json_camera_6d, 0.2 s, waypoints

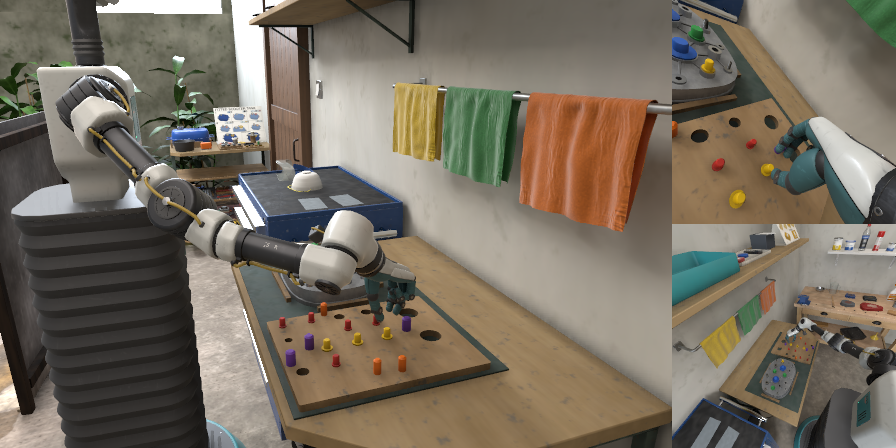R 98 169 967, 7 93 35, 72 -29 63, 23, tips 15 28 125, 24 66 126, 7 65 126, -10 40 66, -22 39 60. Base. Camera 535, -2 -95 -31
{"arm": {"position": [0.098, 0.169, 0.967], "rotation": [-0.691, -0.210, 0.691, 0.719, -0.294, 0.630], "gripper": 0.023, "thumb": [0.015, 0.028, 0.125], "index": [0.024, 0.066, 0.126], "middle": [0.007, 0.065, 0.126], "ring": [-0.010, 0.040, 0.066], "little": [-0.022, 0.039, 0.060]}, "base": [0.000, 0.000, 0.000]}

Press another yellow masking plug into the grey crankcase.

{"arm": {"position": [0.100, 0.173, 0.965], "rotation": [-0.660, -0.222, 0.718, 0.748, -0.278, 0.603], "gripper": 0.023, "thumb": [0.015, 0.028, 0.125], "index": [0.024, 0.066, 0.125], "middle": [0.006, 0.066, 0.126], "ring": [-0.010, 0.041, 0.066], "little": [-0.021, 0.039, 0.060]}, "base": [0.000, 0.001, 0.000]}
